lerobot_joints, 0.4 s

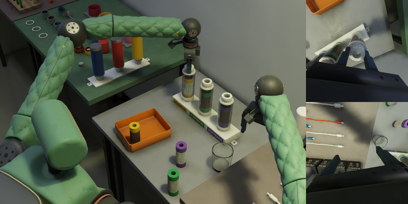R joints 154 69 -129 114 -63 102 -140, 591 -454 233, 0 0 -100, 0 100 0, 110. L joints 121 16 -120 72 -56 81 164, 920 33 130, 1 0 -100, 87 49 1, 42. Torso joints 508. Camera -467 -785 1292, 61 45 -65, 58 -81 -2
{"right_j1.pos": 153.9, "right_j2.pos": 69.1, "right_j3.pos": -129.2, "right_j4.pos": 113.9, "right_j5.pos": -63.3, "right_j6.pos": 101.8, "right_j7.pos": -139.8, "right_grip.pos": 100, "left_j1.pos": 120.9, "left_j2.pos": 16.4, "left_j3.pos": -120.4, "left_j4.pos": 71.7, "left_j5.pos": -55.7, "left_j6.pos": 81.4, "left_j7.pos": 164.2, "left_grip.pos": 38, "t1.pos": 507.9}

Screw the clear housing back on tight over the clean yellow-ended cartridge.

{"right_j1.pos": 153.8, "right_j2.pos": 68.9, "right_j3.pos": -129.3, "right_j4.pos": 113.8, "right_j5.pos": -63.4, "right_j6.pos": 101.8, "right_j7.pos": -139.9, "right_grip.pos": 100, "left_j1.pos": 120.5, "left_j2.pos": 16.4, "left_j3.pos": -120.5, "left_j4.pos": 71.6, "left_j5.pos": -55.8, "left_j6.pos": 81.1, "left_j7.pos": 164.1, "left_grip.pos": 26, "t1.pos": 507.7}
